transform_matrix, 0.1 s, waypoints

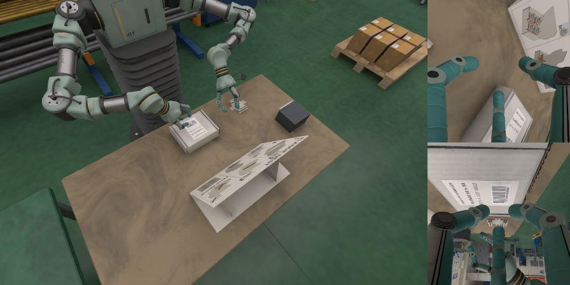R 498 -31 112, 4 56 -83, -87 42 24, 30, tips 0 -23 147, 21 12 147, -19 11 146. L 565 197 108, 74 -12 -66, 67 3 74, 60, tips 0 38 147, 33 -19 147, -33 -19 147. Base. Camera 1013 -294 846, -39 34 -85, 60 80 4
right matrix: -0.487 -0.873 0.040 0.498 -0.715 0.424 0.556 -0.031 -0.502 0.242 -0.830 0.112; gripper: 0.030; thumb: 0.000 -0.023 0.147; index: 0.021 0.012 0.147; middle: -0.019 0.011 0.146
left matrix: 0.071 0.671 0.738 0.565 0.992 0.031 -0.124 0.197 -0.106 0.740 -0.664 0.108; gripper: 0.060; thumb: 0.000 0.038 0.147; index: 0.033 -0.019 0.147; middle: -0.033 -0.019 0.147
base: 0.000 0.000 0.000

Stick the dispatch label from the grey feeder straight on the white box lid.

right matrix: -0.483 -0.875 0.040 0.493 -0.715 0.421 0.558 -0.066 -0.505 0.241 -0.829 0.130; index: 0.020 0.011 0.146; middle: -0.020 0.012 0.147
left matrix: 0.072 0.665 0.744 0.565 0.992 0.030 -0.123 0.197 -0.104 0.747 -0.657 0.108; gripper: 0.059; thumb: 0.000 0.037 0.147; index: 0.032 -0.018 0.147; middle: -0.032 -0.018 0.147
